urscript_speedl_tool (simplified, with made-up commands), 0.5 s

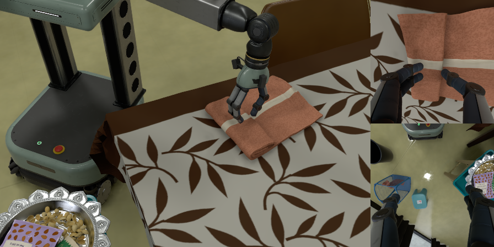R -735 680 779, 0 100 0, 92 0 -39, 126, tips 0 -75 146, 12 74 147, -12 74 147. L 131 875 863, -13 97 -21, 85 21 48, 35, tips 0 26 145, 12 -25 146, -12 -26 147. Camera 1673, -3 72 69, 100 4 0

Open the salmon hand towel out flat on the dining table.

right: speedl(in_tool([0.000, 0.000, 0.000, 0.00, 0.00, 0.00]), a=5)
right: rq_move(0)
right: set_thumb([0.000, 0.000, 0.000])
right: set_index([0.000, 0.000, 0.000])
right: set_middle([0.000, 0.000, 0.000])
left: speedl(in_tool([0.003, 0.004, 0.014, 0.00, 0.00, 0.00]), a=5)
left: rq_move(189)
left: set_thumb([0.000, -0.007, -0.001])
left: set_index([0.000, 0.006, 0.000])
left: set_middle([0.000, 0.006, 0.000])
